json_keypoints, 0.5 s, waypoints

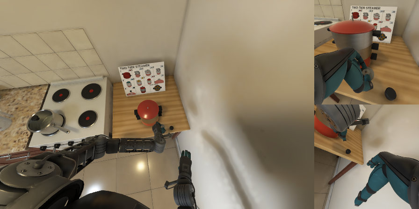R 267 -132 988, 16 -15 -98, 97 20 13, 96, tips 15 -12 123, 21 106 124, 4 106 125, -13 107 122. L 441 87 901, 51 -23 -83, -42 -91 0, 10, tips 18 -28 106, 18 -62 107, 7 -45 64, -10 -42 57. Base. Head 25 63. Camera 217 27 1750, 41 19 -89, 43 -90 0
{"right": {"points": [247.6, -114.1, 1104.9, 210.8, -143.7, 980.2, 323.3, -120.0, 995.3], "thumb": [15.0, -12.0, 123.1], "index": [21.1, 105.7, 124.2], "middle": [4.0, 106.4, 125.3], "ring": [-12.5, 106.7, 121.6]}, "left": {"points": [380.0, 115.6, 1000.3, 434.4, 73.9, 900.7, 446.9, 100.9, 900.7], "thumb": [17.8, -28.3, 105.9], "index": [18.4, -61.6, 107.3], "middle": [6.6, -44.5, 64.4], "ring": [-9.8, -42.0, 57.0]}, "base": [0.0, 0.0, 0.000], "head": [0.441, 1.100]}

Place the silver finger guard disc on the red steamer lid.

{"right": {"points": [247.8, -113.6, 1104.4, 210.9, -143.2, 979.8, 323.6, -120.2, 995.0], "index": [21.1, 105.6, 124.2], "ring": [-12.6, 106.7, 121.6]}, "left": {"points": [372.4, 155.8, 1105.3, 428.4, 118.2, 1005.5, 437.0, 136.3, 1005.6], "thumb": [17.8, -32.9, 104.0], "index": [19.1, -54.0, 103.7], "middle": [6.7, -44.8, 63.2], "ring": [-9.8, -42.7, 55.9]}}
